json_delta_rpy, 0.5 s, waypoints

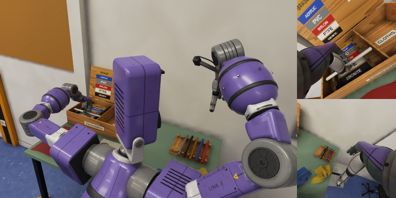R 375 -189 458, 0 0 -100, 100 0 0, 96, tips 15 -12 123, 21 106 124, 4 106 125, -13 107 122. L 456 591 85, 0 0 -100, -99 -10 0, 6, tips 15 -35 124, 20 -57 125, 4 -57 125, -12 -56 122. Base. Camera -312 -315 787, 76 46 -46, 54 -84 6

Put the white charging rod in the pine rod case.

{"right": {"position": {"x": -0.3, "y": -0.1, "z": 0.2}}, "left": {"position": {"x": 0.5, "y": -0.1, "z": -5.5}, "grip": 0.00, "thumb": {"thumb_x": -1.4, "thumb_y": -15.6, "thumb_z": -6.0}, "index": {"index_x": -0.4, "index_y": 9.5, "index_z": -3.7}, "middle": {"middle_x": 0.2, "middle_y": 3.8, "middle_z": -1.5}, "ring": {"ring_x": 0.3, "ring_y": 2.5, "ring_z": -0.9}}, "base": {"forward": 0.0, "left": 0.1, "turn_left": 0.0}}
